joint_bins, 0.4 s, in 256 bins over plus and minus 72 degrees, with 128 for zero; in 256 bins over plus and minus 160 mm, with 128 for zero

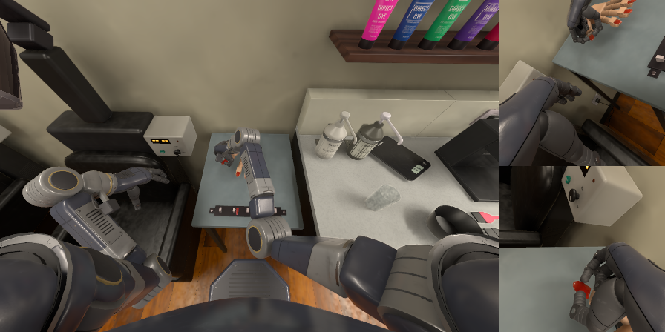R joints -48 46 40 62 -3 -71 -37, 549 114 68, -5 4 -100, 65 76 0, 6, tips 17 32 107, 18 60 108, 6 45 63, -10 43 56, -22 42 51. L joints 54 16 -10 118 43 -115 -50, 359 330 151, 0 0 -100, -86 52 0, 96, tips 15 12 123, 21 -106 124, 4 -106 125, -12 -107 122, -28 -104 102. Torso joints 671. Base. Head 0 54. Camera 106 2 662, 58 0 -81, 0 -100 0

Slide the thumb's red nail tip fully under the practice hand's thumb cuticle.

129 129 128 126 127 130 129 0 128 128 128 128 128 128 128 128 128 128 128 128 128 128 128 128 128 128 128 128 128 128 255 128 128 128 128 128 128 128 128 128 128 128 128 128 128 128 128 128 128 128 128 128
